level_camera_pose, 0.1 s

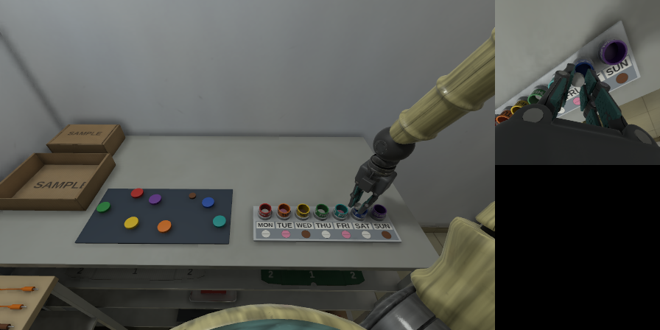R 354 563 441, -1 100 0, 62 1 -78, 21. Base. Head -24 42. Camera 639, 0 67 74, 100 0 0
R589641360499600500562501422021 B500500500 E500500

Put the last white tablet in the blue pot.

R592643360499600499563500423017 E501500
